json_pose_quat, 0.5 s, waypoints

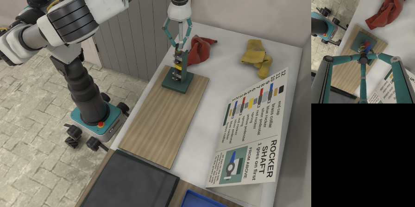R 495 203 243, 0 0 -100, 99 12 0, 18, tips 0 -14 198, 14 9 199, -14 9 199. Camera 843 -463 937, -33 45 -83, 85 53 -5
{"arm": {"position": [0.495, 0.203, 0.243], "rotation": [0.002, 0.663, 0.748, 0.001], "gripper": 0.018, "thumb": [0.000, -0.014, 0.198], "index": [0.014, 0.009, 0.199], "middle": [-0.014, 0.009, 0.199]}}

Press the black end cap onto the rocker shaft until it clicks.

{"arm": {"position": [0.494, 0.203, 0.225], "rotation": [0.001, 0.663, 0.748, 0.000], "gripper": 0.048, "thumb": [0.000, 0.020, 0.183], "index": [-0.031, -0.018, 0.172], "middle": [0.031, -0.017, 0.172]}}
